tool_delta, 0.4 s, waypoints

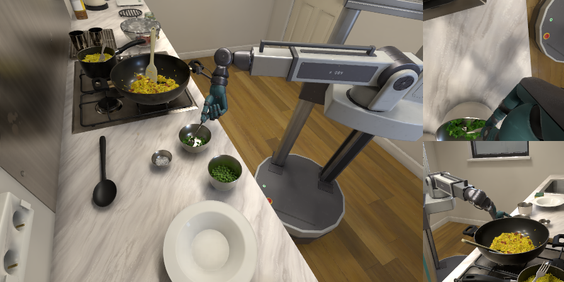R 6 519 584, -43 25 -87, 35 93 9, 0, tips 17 42 123, 18 53 120, 7 33 71, -8 29 64, -17 31 56. Camera 584, 5 74 67, 100 -6 0

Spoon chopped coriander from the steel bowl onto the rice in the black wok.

R505516497520494500500t505526487i503479490m499500500r500500499l501500501
